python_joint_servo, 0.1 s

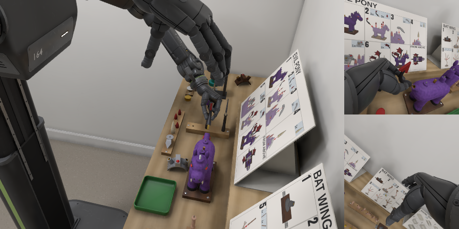R joints -14 134 31 114 105 -54 50, 490 -241 603, 0 0 -100, 100 0 0, 81, tips 13 -10 103, 18 89 104, 3 90 105, -11 90 102, -24 88 86. L joints 40 58 -81 85 3 11 119, 503 212 171, 3 -78 -63, -100 -3 -1, 1, tips 13 -30 104, 13 -49 105, 6 -38 52, -9 -36 47, -18 -35 42. Torso joints 882. Base. Camera 555 -587 796, -17 77 -62, 97 23 2
right.servo_j([-0.250, 2.342, 0.538, 1.993, 1.840, -0.951, 0.865])
right.gripper.move(0.081)
right.move_thumb(0.013, -0.010, 0.103)
right.move_index(0.018, 0.089, 0.104)
right.move_middle(0.003, 0.090, 0.105)
right.move_ring(-0.011, 0.090, 0.102)
right.move_little(-0.024, 0.088, 0.086)
left.servo_j([0.690, 1.017, -1.412, 1.482, 0.049, 0.191, 2.078])
left.gripper.move(0.001)
left.move_thumb(0.013, -0.030, 0.104)
left.move_index(0.013, -0.049, 0.105)
left.move_middle(0.006, -0.038, 0.052)
left.move_ring(-0.009, -0.036, 0.047)
left.move_little(-0.018, -0.035, 0.042)
torso.move(0.882)
base.move(0.000, 0.000, 0.000)

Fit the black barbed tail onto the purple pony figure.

left.servo_j([0.686, 1.013, -1.409, 1.483, 0.049, 0.186, 2.074])
left.gripper.move(0.000)
left.move_thumb(0.014, -0.041, 0.101)
left.move_index(0.015, -0.039, 0.101)
